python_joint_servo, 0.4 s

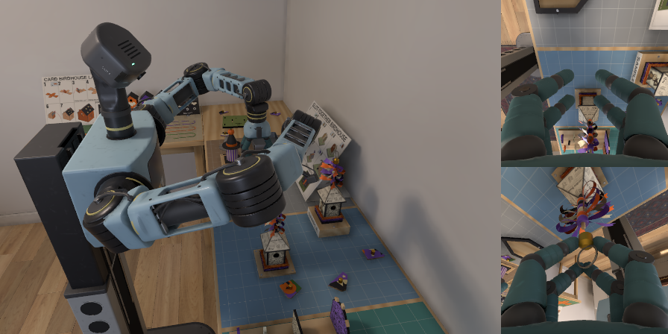R joints 115 25 -106 91 -47 83 7, 412 -21 1115, -30 18 -94, -60 -80 4, 13, tips 18 -13 130, 19 16 130, -19 4 130, -19 -7 131. L joints 115 52 -100 116 -73 92 62, 412 188 1111, 0 0 -100, 100 -2 0, 24, tips 18 20 131, 19 -20 131, -19 -21 131, -19 20 131. Torso joints 747. Base. Camera 249 -726 1636, 13 85 -52, 99 -16 -1
right.servo_j([2.005, 0.436, -1.858, 1.595, -0.823, 1.454, 0.123])
right.gripper.move(0.013)
right.move_thumb(0.018, -0.013, 0.130)
right.move_index(0.019, 0.016, 0.130)
right.move_middle(-0.019, 0.004, 0.130)
right.move_ring(-0.019, -0.007, 0.131)
left.servo_j([2.003, 0.908, -1.746, 2.021, -1.269, 1.614, 1.073])
left.gripper.move(0.024)
left.move_thumb(0.018, 0.020, 0.131)
left.move_index(0.019, -0.020, 0.131)
left.move_middle(-0.019, -0.021, 0.131)
left.move_ring(-0.019, 0.020, 0.131)
torso.move(0.747)
base.move(0.000, 0.000, 0.000)

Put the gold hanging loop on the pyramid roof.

right.servo_j([1.998, 0.432, -1.860, 1.587, -0.820, 1.456, 0.119])
right.gripper.move(0.000)
right.move_thumb(0.018, -0.005, 0.127)
right.move_index(0.019, 0.004, 0.126)
right.move_middle(-0.019, -0.008, 0.124)
right.move_ring(-0.019, 0.005, 0.125)
left.move_index(0.019, -0.021, 0.131)
